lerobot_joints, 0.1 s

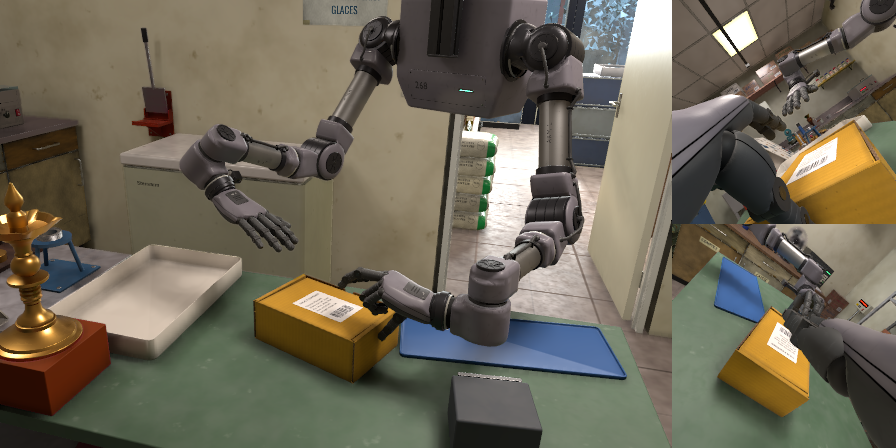R joints 33 2 78 54 -109 -79, 535 -133 142, -3 21 -98, -12 97 21, 29, tips 55 104 74, 30 143 97, 5 154 102, -20 144 98, -44 122 85. L joints 15 17 76 103 -77 -88, 512 148 111, 23 -73 -64, -19 61 -77, 96, tips 14 13 123, 26 -106 124, 5 -106 126, -11 -40 66, -27 -38 59. Torso joints 588. Base. Camera 1206 712 607, -69 -64 -35, -69 73 3
{"right_j1.pos": 32.6, "right_j2.pos": 1.6, "right_j3.pos": 78.1, "right_j4.pos": 53.8, "right_j5.pos": -108.9, "right_j6.pos": -78.6, "right_grip.pos": 31, "right_thumb_x.pos": 55.3, "right_thumb_y.pos": 103.7, "right_thumb_z.pos": 74.1, "right_index_x.pos": 30.3, "right_index_y.pos": 142.9, "right_index_z.pos": 97.3, "right_middle_x.pos": 5.0, "right_middle_y.pos": 153.6, "right_middle_z.pos": 101.8, "right_ring_x.pos": -20.1, "right_ring_y.pos": 144.5, "right_ring_z.pos": 97.8, "right_little_x.pos": -44.2, "right_little_y.pos": 121.7, "right_little_z.pos": 85.1, "left_j1.pos": 14.6, "left_j2.pos": 17.1, "left_j3.pos": 76.3, "left_j4.pos": 103.3, "left_j5.pos": -76.6, "left_j6.pos": -87.7, "left_grip.pos": 100, "left_thumb_x.pos": 14.4, "left_thumb_y.pos": 13.1, "left_thumb_z.pos": 122.6, "left_index_x.pos": 26.0, "left_index_y.pos": -105.7, "left_index_z.pos": 124.2, "left_middle_x.pos": 5.0, "left_middle_y.pos": -105.8, "left_middle_z.pos": 125.6, "left_ring_x.pos": -11.3, "left_ring_y.pos": -40.0, "left_ring_z.pos": 65.9, "left_little_x.pos": -27.1, "left_little_y.pos": -37.9, "left_little_z.pos": 59.4, "t1.pos": 587.8, "forward.pos": 0.0, "left.pos": 0.0, "turn_left.pos": 0.0}

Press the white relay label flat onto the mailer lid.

{"right_j1.pos": 32.6, "right_j2.pos": 1.6, "right_j3.pos": 78.1, "right_j4.pos": 53.8, "right_j5.pos": -108.9, "right_j6.pos": -78.6, "right_grip.pos": 31, "right_thumb_x.pos": 55.4, "right_thumb_y.pos": 103.7, "right_thumb_z.pos": 74.1, "right_index_x.pos": 30.4, "right_index_y.pos": 142.2, "right_index_z.pos": 97.0, "right_middle_x.pos": 5.0, "right_middle_y.pos": 153.6, "right_middle_z.pos": 101.7, "right_ring_x.pos": -19.9, "right_ring_y.pos": 144.6, "right_ring_z.pos": 97.6, "right_little_x.pos": -44.0, "right_little_y.pos": 122.1, "right_little_z.pos": 85.4, "left_j1.pos": 14.5, "left_j2.pos": 14.9, "left_j3.pos": 77.3, "left_j4.pos": 101.0, "left_j5.pos": -75.9, "left_j6.pos": -86.9, "left_grip.pos": 100, "left_thumb_x.pos": 15.0, "left_thumb_y.pos": 11.6, "left_thumb_z.pos": 123.3, "left_index_x.pos": 26.2, "left_index_y.pos": -105.7, "left_index_z.pos": 124.2, "left_middle_x.pos": 5.0, "left_middle_y.pos": -105.9, "left_middle_z.pos": 125.6, "left_ring_x.pos": -11.3, "left_ring_y.pos": -40.0, "left_ring_z.pos": 66.0, "left_little_x.pos": -27.3, "left_little_y.pos": -37.8, "left_little_z.pos": 58.8, "t1.pos": 587.7, "forward.pos": 0.1, "left.pos": 0.1, "turn_left.pos": 0.0}
